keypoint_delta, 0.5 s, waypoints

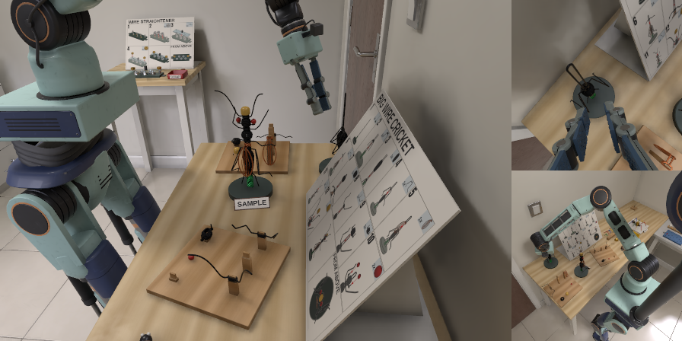R 150 309 880, 32 90 -31, -69 0 -72, 25. Base. Camera 489, -2 49 87, 100 5 0

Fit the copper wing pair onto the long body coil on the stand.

R456502471503502567543502535
